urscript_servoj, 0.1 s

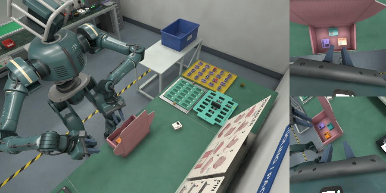R joints 58 48 -42 92 90 -83 -34, 538 -211 1029, 21 55 -81, 92 -39 -2, 35. L joints 83 17 -89 100 65 -81 65, 480 -16 965, 34 -11 -94, -32 -95 0, 25. Torso joints 419. Base. Camera 974 -324 1755, -46 49 -74, 77 64 -6
servoj([1.0113, 0.8428, -0.7361, 1.5979, 1.5751, -1.4420, -0.5888]) # right
rq_move(174) # right
servoj([1.4556, 0.2992, -1.5501, 1.7370, 1.1327, -1.4223, 1.1363]) # left
rq_move(197) # left
set_torso([0.419])
set_base([0.000, 0.000, 0.0000])

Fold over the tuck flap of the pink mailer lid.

servoj([1.0543, 0.7875, -0.7352, 1.4759, 1.6159, -1.4883, -0.7562]) # right
servoj([1.4928, 0.3874, -1.4978, 1.7252, 1.2663, -1.3670, 0.7561]) # left
rq_move(255) # left
set_base([0.000, 0.000, -0.0001])
